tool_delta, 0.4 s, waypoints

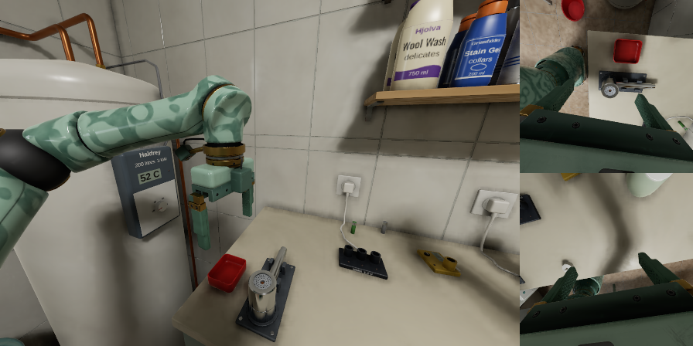R 491 182 171, 0 100 0, 93 0 -38, 110. L -59 187 292, 0 100 0, 53 0 85, 110. Base. Head 22 16. Camera 408, 0 28 96, 100 0 0

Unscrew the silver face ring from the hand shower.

R500501500500500500500 L499500500500500500500 B515533492
